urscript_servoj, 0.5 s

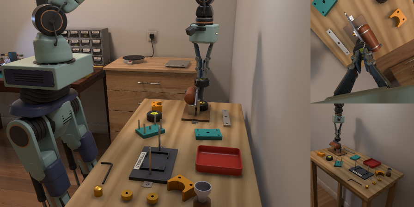R joints -43 45 -38 88 31 58 101, 557 166 158, 0 0 -100, -97 25 0, 8. Torso joints 441. Base. Camera 664 -918 430, -25 91 -34, 97 26 -1
servoj([-0.7524, 0.7882, -0.6692, 1.5401, 0.5422, 1.0050, 1.7593])
rq_move(240)
set_torso([0.441])
set_base([0.000, 0.000, 0.0000])

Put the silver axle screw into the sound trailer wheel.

servoj([-0.5695, 0.7178, -0.3888, 1.5379, 0.3147, 0.9489, 0.7479])
rq_move(242)
set_base([0.000, 0.000, 0.0001])
